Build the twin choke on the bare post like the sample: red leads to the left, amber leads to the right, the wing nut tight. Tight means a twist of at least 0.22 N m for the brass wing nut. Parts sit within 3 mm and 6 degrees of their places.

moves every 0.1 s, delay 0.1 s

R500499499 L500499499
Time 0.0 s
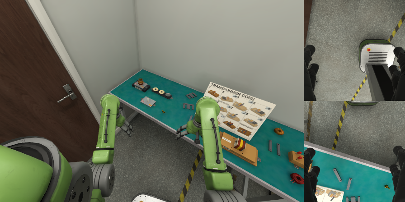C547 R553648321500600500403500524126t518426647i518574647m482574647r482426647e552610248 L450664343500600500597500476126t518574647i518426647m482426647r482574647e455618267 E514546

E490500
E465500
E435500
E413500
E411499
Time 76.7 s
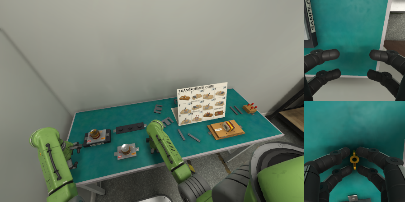C546 R505700329500600500508499400010t519485645i518511645m482513645r482487645e541634261 L393673302500600500522500402044t519530631i518470631m482470631r482530631e440622242 E488546

Rt500502500i500499500m500498499r500503499
Rt500499501i500505501m500503501r500497501
Ri500503501
hold
R500500499t500504501i500496501m500497501r500503501
Rt500505500
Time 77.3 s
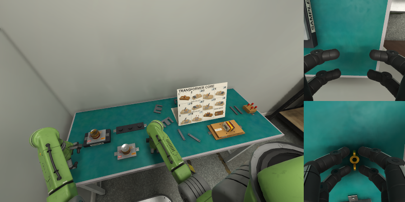C546 R505700329500600500508500400014t519485646i518515646m482515646r482486646e541635261 L393673303500600500522500402044t519530631i518470631m482470631r482530631e440622242 E488546

R501501499t500505500i500495500m500496500r500505500
Rt500506500i500494500m500495500r500506500
Rt500505500i500494500m500495500r500505500
Rt500503500i500497500m500495500r500505500
Rt500503499i500495498m500497499r500503499
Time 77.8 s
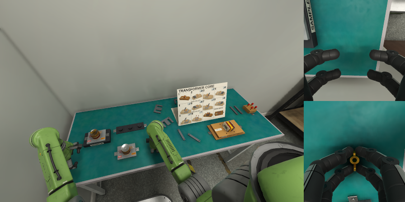C546 R505700329500600500508500400001t519492647i518509648m482510647r482491647e541635261 L393673303500600500522500402044t519530631i518470631m482470631r482530631e440622242 E488546

Rt500507496i500489494m500491495r500509495
R500492499t500512494i500483491m500485492r500515492
R500479499t500513494i500482491m500484492r500517492
R498466499501498500500r500516492
R495456498500495500500
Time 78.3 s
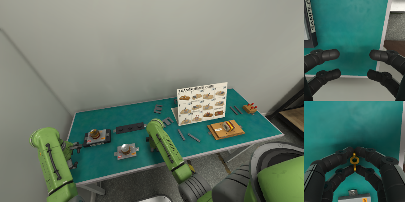C546 R505694329500600500508500400000t519493647i518508647m482508646r482493646e541634261 L393673302500600500522500402044t519530631i518470631m482470631r482530631e440622242 E488546

R486453497500489500500
R475458495500480500500
R464468492499471500500
R455481491499465500500
R451492491500461500500
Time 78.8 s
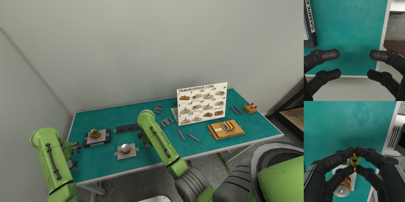C546 R492674327500600501542500409000t519493647i518508647m482508646r482493646e537626264 L393673303500600500522500402044t519530631i518470631m482470631r482530631e440622243 E488546

R450497490500460500500
R449500490500459500500
R450502490500458501500
R456505491500462501500
R468509493500469501500
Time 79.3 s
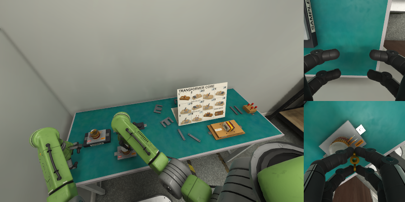C546 R464673322501600500593499464000t519493647i518508647m482508646r482493646e523625271 L393673302500600500522500402044t519530631i518470631m482470631r482530631e440622242 E488546

R482509495500479501500
R494505498500491501500
R500501499
hold
hold
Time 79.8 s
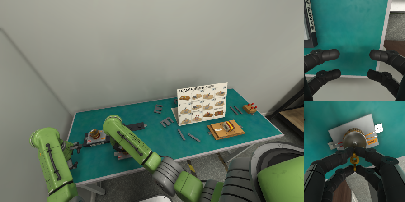C546 R457677320501600500599499489000t519493647i518508647m482508646r482493646e517626273 L393673302500600500522500402044t519530631i518470631m482470631r482530631e440622242 E488546

R501499499500500501500
R501500500
R502504506
R503508511
R503509510
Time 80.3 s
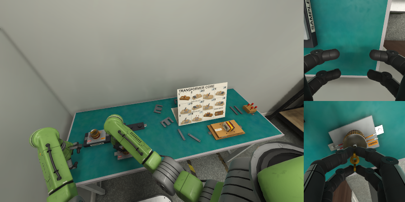C546 R457678322500600500599500489000t519493647i518508647m482508646r482493646e517626274 L393673303500600500522500402044t519530631i518470631m482470631r482530631e440622242 E488546

R502507507
R501506503
R501504500
hold
hold
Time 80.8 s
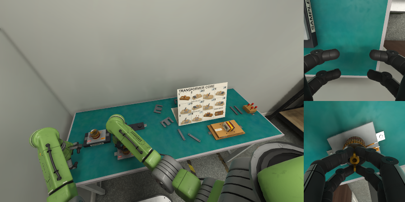C546 R458682325500600500599500489000t519493647i518508647m482508646r482493646e517627275 L393673302500600500522500402044t519530631i518470631m482470631r482530631e440622242 E488546

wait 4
R502499500
hold
hold
hold
R501500499
hold
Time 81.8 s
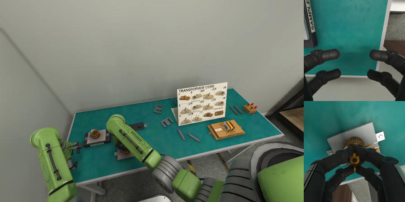C546 R458682325500600500599500489000t519493647i518508647m482508646r482493646e517627275 L393673302500600500522500402044t519530631i518470631m482470631r482530631e440622242 E488546

R501501499
R501502499
R502503499
R502502499
R501501499
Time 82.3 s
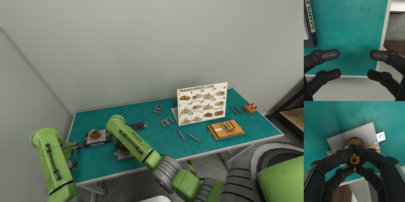C546 R458683325500600500599500489000t519493647i518508647m482508646r482493646e517628275 L393673302500600500522500402044t519530631i518470631m482470631r482530631e440622242 E488546

hold
hold
R502500500500523500500
R502500500500547500500
R502500499499556500500
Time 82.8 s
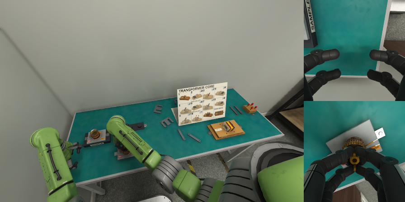C546 R458683325500600500594500466000t519493647i518508647m482508646r482493646e517628275 L393673302500600500522500402044t519530631i518470631m482470631r482530631e440622242 E488546

R502500499499556500500
R502500499500556500500
R502500499500556500500
R502500499500556500500e500496500
R502500499499557500500
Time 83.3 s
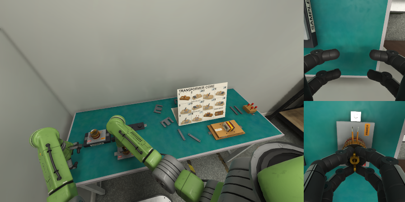C546 R458683325500600500518500402000t519493647i518508647m482508646r482493646e517624275 L393673302500600500522500402044t519530631i518470631m482470631r482530631e440622242 E488546

R502500499499557500500
R502500499500556500500
R502500499500556500500
R502499499500556500500
R502499499500556500500e500496500
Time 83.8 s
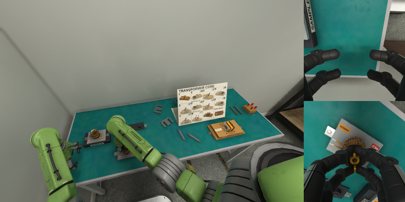C546 R458683325500600500423500436000t519493647i518508647m482508646r482493646e517621275 L393673302500600500522500402044t519530631i518470631m482470631r482530631e440622242 E488546

R502500499500556500500
R502499499500557500500
R501499498500557500500
R501499499500556500500
R501499499500556500500
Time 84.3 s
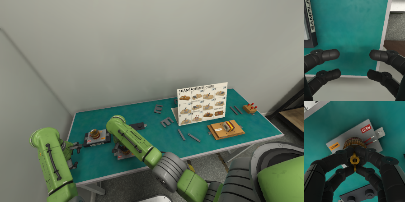C546 R458683325500600500407500536000t519493647i518508647m482508646r482494646e517617275 L393673302500600500522500402044t519530631i518470631m482470631r482530631e440622242 E488546

R501499499500556500500
R501499499501556500500
R501499499501556500500e500495500
R501499499500556500500
R501499499500556500500
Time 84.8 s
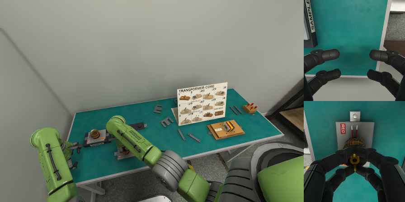C546 R458683325500600500485500599000t519493647i518508647m482508646r482494646e517614275 L393673302500600500522500402044t519530631i518470631m482470631r482530631e440622242 E488546

R501499499500553500500
R501499499500533500500
R501499499500512500500
hold
hold
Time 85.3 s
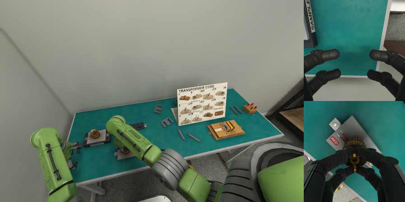C546 R458683325500600500545500590000t519493647i518508647m482508646r482494646e517611275 L393673302500600500522500402044t519530631i518470631m482470631r482530631e440622242 E488546

R501499499500499500500t500509495i500487494m500488494r500511495
R501499499500498500500t500503498i500495498m500496498r500504498
Rt500499500i500501500m500501500r500499500
R501498499500498500500t500499500i500501500m500501500r500499500
R502491500500491500500t500498500i500501500m500502500r500499500
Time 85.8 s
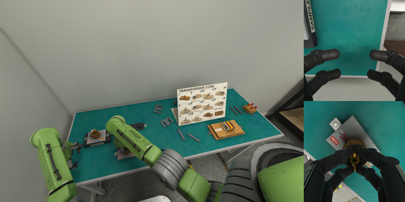C546 R458683325500600500543500590001t519492647i518509647m482509646r482492647e516611275 L393673302500600500522500402044t519530631i518470631m482470631r482530631e440622242 E488546

R502485500500481500500t500498500i500502500m500502500r500498500
R501488499500465500500t500494500i500504499m500505500r500496499
R501495499500451500500m500503500r500496499
R501499500500445500500t500497500r500497500
R501500500500443500500i500501500
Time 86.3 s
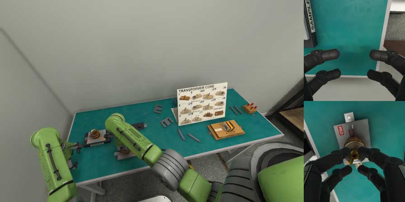C546 R458679325500600500484500599012t519486647i518514646m482514646r482487646e517611275 L393673302500600500522500402044t519530631i518470631m482470631r482530631e440622242 E488546

R501499499500443501500
R502500499500443501500
R502500499500444500500
R501499499500444500500
R500499499500444500500
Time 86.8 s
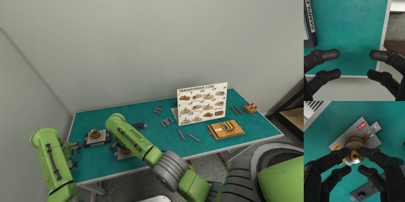C546 R458679325500600500406500534012t519486647i518514646m482514646r482486646e517615275 L393673302500600500522500402044t519530631i518470631m482470631r482530631e440622242 E488546

R501499499500443500500
R501500499500443500500
R502500499500444500500
R501499500500444501500
R501499500500443501500
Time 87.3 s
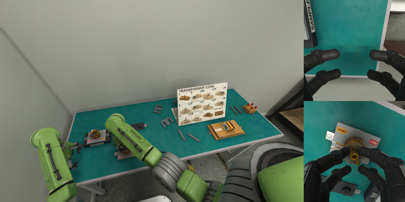C546 R458679325500600500424500435012t519486647i518514646m482514646r482486646e517618275 L393673302500600500522500402044t519530631i518470631m482470631r482530631e440622242 E488546

R501499499501443500500
R501499499501444500500
R501500499500444500500
R501500499500443500500
R501502499500443500500
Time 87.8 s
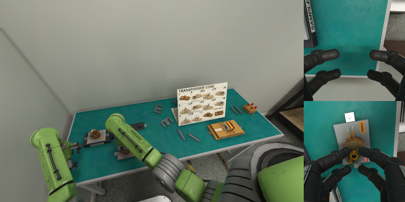C546 R458679325500600500520500402012t519486647i518514646m482514646r482486646e517622275 L393673302500600500522500402044t519530631i518470631m482470631r482530631e440622242 E488546

R501505499500451500500
R502507499500488500500
R501507500500529501500
R501505499500551501500
R502502499500558500500
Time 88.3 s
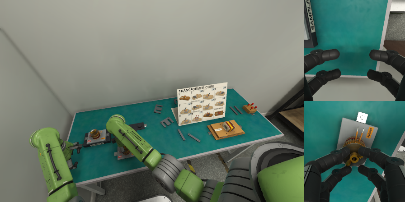C546 R458682325500600500539500408012t519486647i518514646m482514646r482487646e517624275 L393673302500600500522500402044t519530631i518470631m482470631r482530631e440622242 E488546

R502501499500560499500r500499500
R501500499500560500500
R501500499500560500500r500499501
R501500499500560500500
R502500499500559500500r500499501
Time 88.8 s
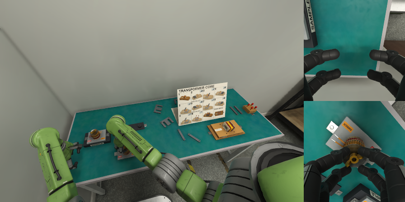C546 R458683325500600500435500424012t519486647i518514646m482514646r482487646e517620275 L393673302500600500522500402044t519530631i518470631m482470631r482530631e440622242 E488546

R502500499500560500500
R501500499500560500500r500498500
R501500499500560500500
R501500499500560500500
R502499499500560500500r500498501
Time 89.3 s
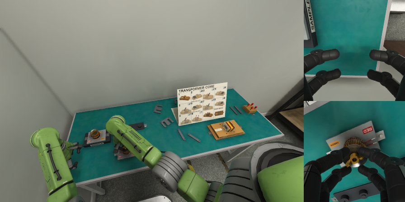C546 R458683325500600500403500526012t519486647i518514646m482514646r482487646e517616275 L393673302500600500522500402044t519530631i518470631m482470631r482530631e440622242 E488546

R501499499500560501500r500497501
R501500499500560501500
R501500500500560500500
R501499500500560500500r500498501
R501499499500560500500
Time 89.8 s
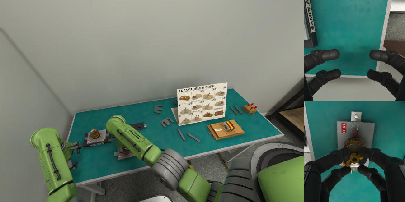C546 R458683325500600500481500598012t519486647i518514646m482514646r482485647e516611275 L393673302500600500522500402044t519530631i518470631m482470631r482530631e440622242 E488546

R502500499500556500500
R502499499500535500500
hold
Ri500500501r500501500
hold
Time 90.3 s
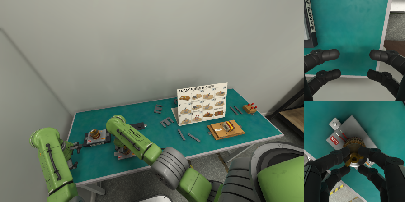C546 R458683325500600500545500590012t519486647i518514646m482514646r482484647e516607276 L393673302500600500522500402044t519530631i518470631m482470631r482530631e440622242 E488546

R501499499500498500500
R501493499500490500500r500501499e501505499 Le500499501
R501488499500478500500e502507499 Le500498501
R501490499500461501500i500500499
R501495500500447501500
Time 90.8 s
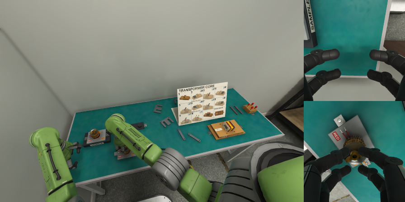C546 R458680325500600500529500596012t519486647i518514647m482514646r482486647e517608275 L393672302500600500522500402044t519530631i518470631m482470631r482530631e440621242 E488546

R501499500500441500500
R501500500501440500500
R500499499500440500500
R501500499500440500500
R501499499500441500500
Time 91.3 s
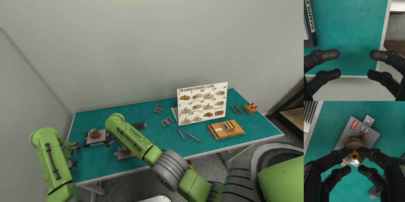C546 R458679325500600500423500564012t519486647i518514646m482514646r482486646e517612275 L393672302500600500522500402044t519530631i518470631m482470631r482530631e440621242 E488546

R502499499500441500500
R501499499500440500500
R501500499500440500500
R501500500500440501500
R501500500500441501500
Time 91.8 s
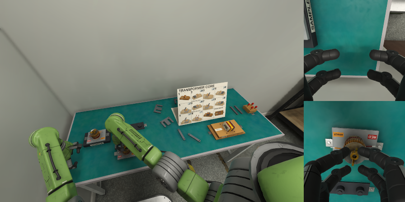C546 R458679325500600500405500469012t519486647i518514646m482514646r482486646e517616275 L393672302500600500522500402044t519530631i518470631m482470631r482530631e440621242 E488546

R501499499500440500500
R501499499501440500500
R501499499501440500500
R501499499500440500500
R501499499500440500500
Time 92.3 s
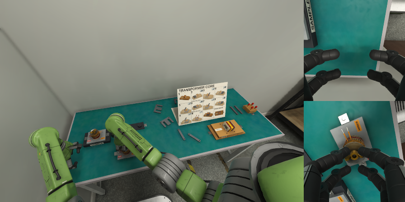C546 R458679325500600500498500400012t519486647i518514646m482514646r482486646e517620275 L393672302500600500522500402044t519530631i518470631m482470631r482530631e440621242 E488546

R502500499500441500500
R501500499500441500500
R501500500500440501500
R501502500500440501500
R501504499501446500500
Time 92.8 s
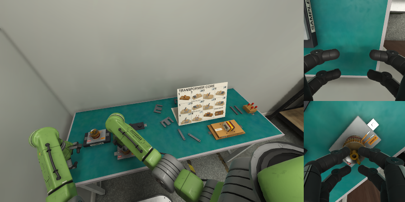C546 R458679325500600500589500455012t519486647i518514646m482514646r482486646e517624275 L393672302500600500522500402044t519530631i518470631m482470631r482530631e440621242 E488546

R501506499501476500500
R501508499500510500500
R502506499500537500500
R502501499500553500500
R502500499500559500500
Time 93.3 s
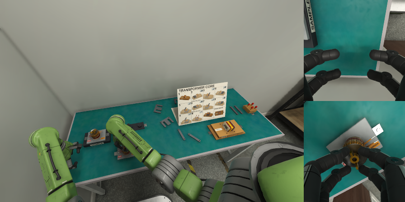C546 R458682325500600500588500453013t519485647i518514646m482515647r482486646e517625275 L393672302500600500522500402044t519530631i518470631m482470631r482530631e440621242 E488546

R501500500500559500500
R501500499500560500500t500502499
R501500499500560500500m500498500
R501500499500560500500
R501500499500560500500t500502499
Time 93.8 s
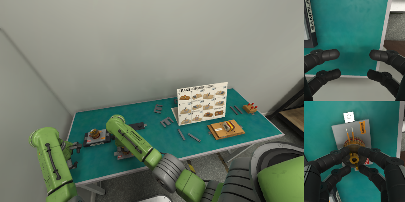C546 R458682325500600500496500400013t519485647i518514646m482515647r482486646e517621275 L393672302500600500522500402044t519530631i518470631m482470631r482530631e440621242 E488546

R501500499500560500500
R501499499500560500500t500503499m500497499
R501499499500560500500
R501500499500560500500t499503500
R501500500500560500500
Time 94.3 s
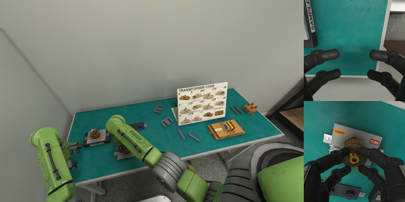C546 R458682325500600500408500460012t519486646i518514646m482515647r482486646e517617275 L393672302500600500522500402044t519530631i518470631m482470631r482530631e440621242 E488546

R501499500500560500500
R501499499500560500500
R501499499500560500500t500502499m500497499
R501500500500560500500
R501500500500560500500
